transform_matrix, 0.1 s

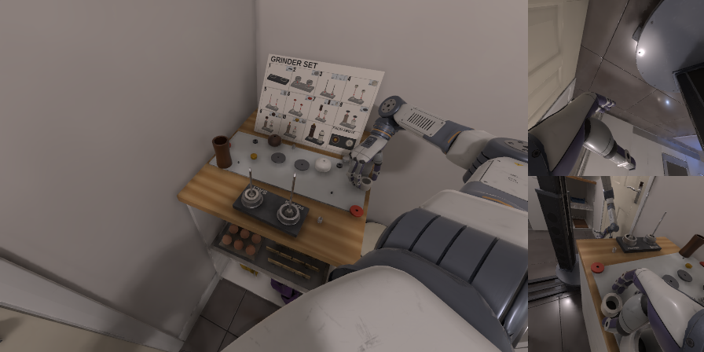R 290 -588 896, -35 9 -93, 26 96 0, 54, tips 15 12 125, 23 81 125, 7 81 125, -10 40 66, -21 39 60. L 118 216 583, -98 2 -21, -20 -46 87, 96, tips 15 12 123, 21 -106 124, 4 -106 125, -13 -107 122, -28 -104 102. Base. Head -37 47. Camera 114 -48 1413, 55 -41 -73, -60 -80 0
right matrix: -0.901 0.262 -0.345 0.290 0.246 0.965 0.092 -0.588 0.357 -0.002 -0.934 0.896; gripper: 0.054; thumb: 0.015 0.012 0.125; index: 0.023 0.081 0.125; middle: 0.007 0.081 0.125; ring: -0.010 0.040 0.066; little: -0.021 0.039 0.060
left matrix: 0.073 -0.195 -0.978 0.118 -0.890 -0.455 0.025 0.216 -0.450 0.869 -0.207 0.583; gripper: 0.096; thumb: 0.015 0.012 0.123; index: 0.021 -0.106 0.124; middle: 0.004 -0.106 0.125; ring: -0.013 -0.107 0.122; little: -0.028 -0.104 0.102
base: 0.000 0.000 0.000
head: -0.645 0.820

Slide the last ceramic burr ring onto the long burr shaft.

right matrix: -0.901 0.263 -0.346 0.290 0.246 0.965 0.093 -0.588 0.358 -0.001 -0.934 0.896; gripper: 0.045; thumb: 0.015 0.017 0.125; index: 0.023 0.076 0.125; middle: 0.007 0.076 0.125
left matrix: 0.073 -0.195 -0.978 0.118 -0.890 -0.456 0.025 0.216 -0.451 0.869 -0.207 0.583
